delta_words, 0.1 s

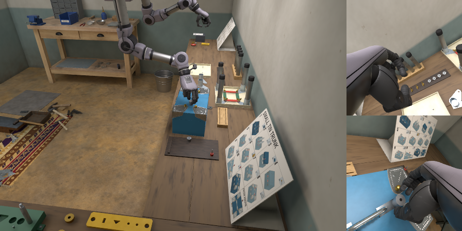R 100 643 1139, 0 100 0, 41 0 -91, 34, tips 15 22 124, 23 72 125, 5 72 125, -11 40 66, -27 37 60. L 225 420 1834, 5 100 0, -100 5 6, 7, tips 15 -31 108, 22 -62 109, 5 -43 74, -11 -40 66, -27 -38 59. Base. Camera 1623, 0 55 84, 100 0 0

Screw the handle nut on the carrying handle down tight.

R right 1 down 6 tipaway 0 open 1t500500500i500500500m500500500r500500500l500500500 L right 0 open 1t500499500i500500500m500500500r500500499l500500500
